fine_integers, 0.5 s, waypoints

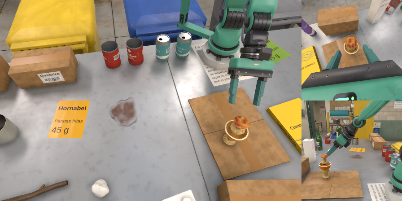R 343 182 193, 63 33 -70, 58 -80 14, 68. Camera 771 146 681, -45 -33 -83, -58 82 -1
34255,18220,19303,-26388,-9383,-11533,6782

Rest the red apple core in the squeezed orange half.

32606,17869,24673,-26314,-9907,-11351,6782
